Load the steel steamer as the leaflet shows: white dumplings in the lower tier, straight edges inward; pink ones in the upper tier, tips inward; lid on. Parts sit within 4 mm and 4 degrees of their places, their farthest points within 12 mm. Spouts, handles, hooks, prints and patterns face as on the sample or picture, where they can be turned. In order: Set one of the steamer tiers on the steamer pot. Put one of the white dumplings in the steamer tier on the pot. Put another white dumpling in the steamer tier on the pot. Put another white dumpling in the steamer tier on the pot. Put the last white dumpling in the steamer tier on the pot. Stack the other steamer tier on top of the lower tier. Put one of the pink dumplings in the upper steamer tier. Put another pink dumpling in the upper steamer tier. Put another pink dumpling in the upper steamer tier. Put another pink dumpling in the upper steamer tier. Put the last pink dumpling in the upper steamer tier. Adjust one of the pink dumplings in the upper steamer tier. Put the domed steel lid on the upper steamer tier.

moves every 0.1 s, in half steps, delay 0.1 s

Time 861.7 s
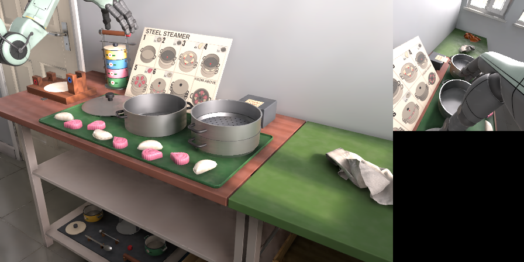C525 R431558586528593523579491440115t519487648i527625649m505626650r484626645e355566533

hold
R508504490503502500500t500503501i500496501m500496500r500496500
R522510477504504499500t500507501i500493501m500493500r500493500
R540518458507508499500t500510501i500490501m500490500r500490500
R554524440511514501500t500511500i500490500m500489500r500490500
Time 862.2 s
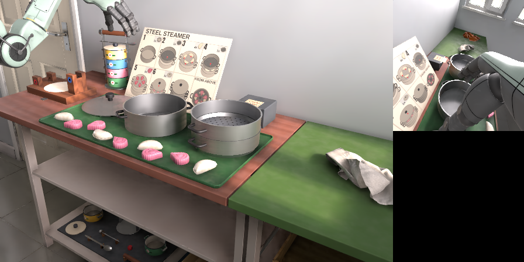C525 R434559583529592525578492438109t520492649i527619650m505621650r484621645e355566531

R563530429513516499500t500510500i500490500m500489500r500489500
R567532425513516499500t500511500i500490500m500489500r500489500
R569532424513518499500t500511500i500490500m500489500r500489500
R570530426513518496500t500511500i500490500m500489500r500489500
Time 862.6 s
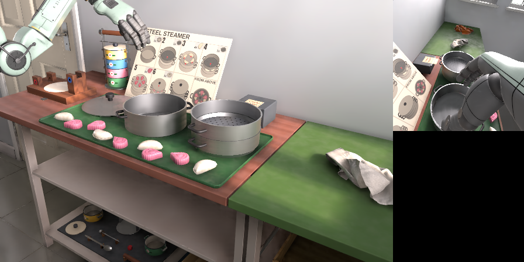C525 R449566567532590530570499428082t520505649i527606650m505607650r484607645e359570521

R567532425513518496500t500511500i500490500m500489500r500489500
R567534425513518496500t500510500i500490500m500489500r500489500
R567532425512518495500t500510500i500489500m500489500r500489500
R567532425512520495500t500509500i500489500m500489500r500489500
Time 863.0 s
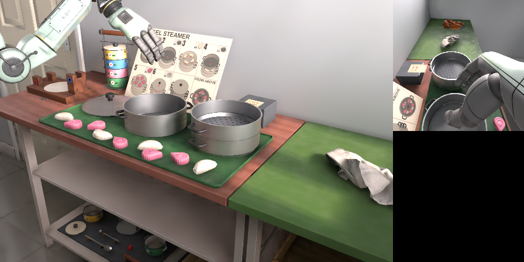C525 R464573551538586534559506420056t520518649i527593650m505593650r484593645e363572512

R567532425512520495500t500509500i500489500m500489500r500489500
R569534427512518495500t500509500i500493500m500495500r500495500
R569534427513518494500t500503500i500495500m500495500r500496500
R566532427512520492500t500504500m500498500r500498500
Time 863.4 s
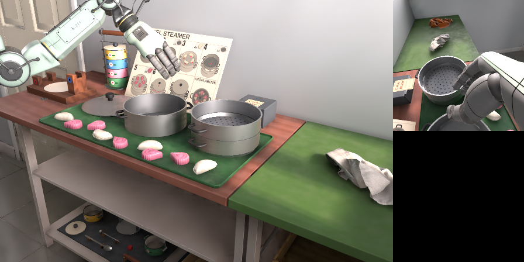C525 R480580535546581537548512413034t520529649i527581650m505582650r484582645e367572505

R566532427510520493500t500502499i500497499
R567532428510520493500t500508498i500495498m500497499
R569532427512520492500t500502500i500500499m500499500
R569532427510520491500
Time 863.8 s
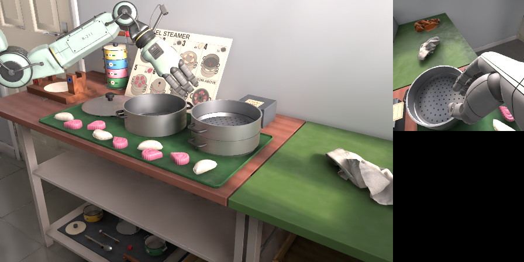C525 R496588518555575536535519408025t520534648i527577649m505579650r484580645e372571499

R567532428509520492500i500503501m500501500
R567532428509522492500m500501500
R566530430510520491500
R563528435509518492500
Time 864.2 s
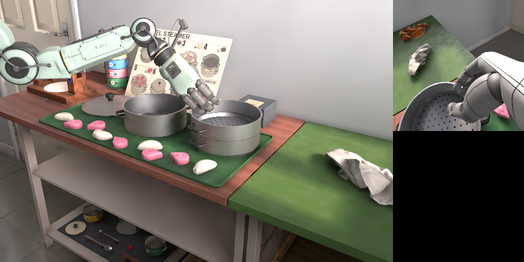C525 R509594504564570533523524406028t519533649i527580650m505579650r484580645e380567495

R551522449507516493500
R536516465504512496500
R518508481500506497500
R506500495
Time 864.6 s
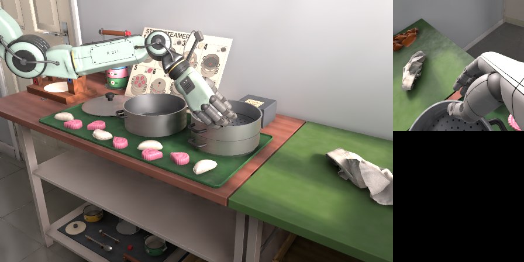C525 R522599491571564530513529405028t519533649i527580650m505580650r484580645e388561491

R500500500500502500500
hold
hold
R500510503
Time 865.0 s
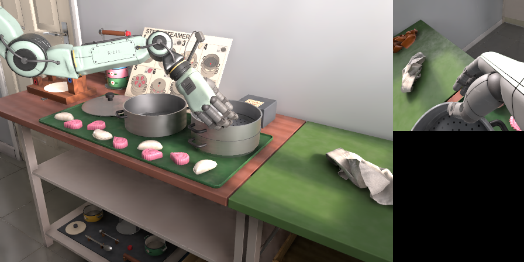C525 R522599490571564529513529405028t519533649i527580650m505580650r484580645e389561491

R500528503
R500544500499500499500
R500550500
R499548501
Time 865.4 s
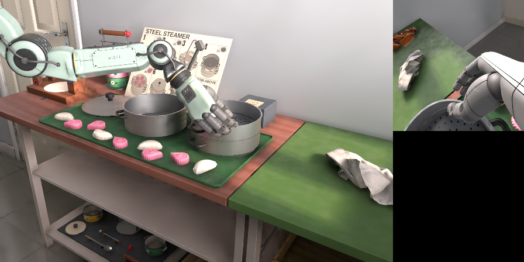C525 R522607491571564529513528405028t519533649i527580650m505580650r484580645e389561491

R500538500
R500524500
hold
hold
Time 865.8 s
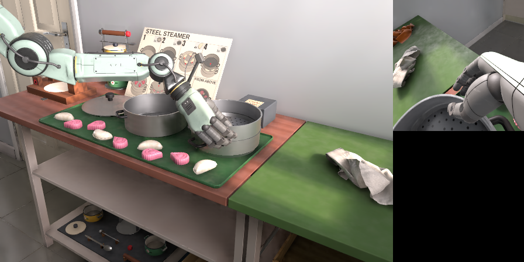C525 R522614491572564529513528405028t519533649i527580650m505580650r484580645e390560492

hold
Rt500502500i500499500m500498500
R500500500t502517498i501491499m500489497r499489497
Rt503524494i501487496m500487494r500487496
Rt504524493i500487496m500487494r500487495
Rt504526490i499487495m501488493r501488494
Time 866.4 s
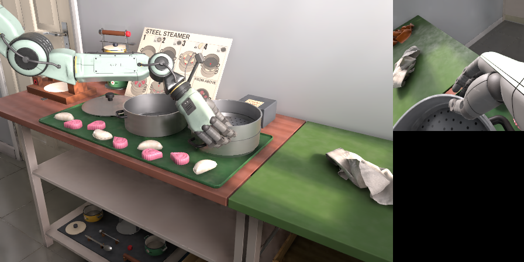C525 R522614491572564529513528405007t521545647i528572649m505571647r483572643e390560492

Rt505527487i499488494m501488493r501488494
R499500499501500499500t505528486i500488494r502489494
Rm500490495r502489494
Rt504527486r502489493
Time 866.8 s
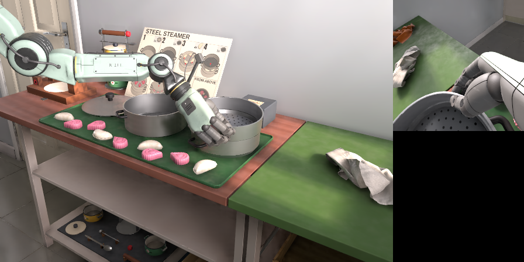C525 R522614491572564529513528405000t522549646i528566646m506567644r484564639e390560492

R500498500i498488495m501492496r501489493
Rr501490494
hold
hold
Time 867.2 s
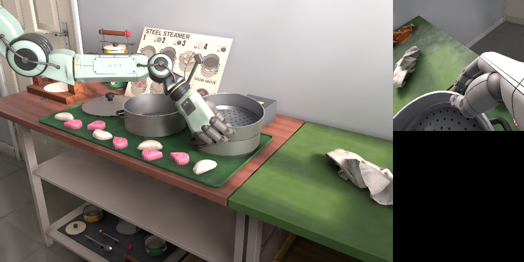C525 R522614491572563529513528405000t523549646i528567646m506567644r485561637e390560492

hold
hold
R500496500
hold
hold
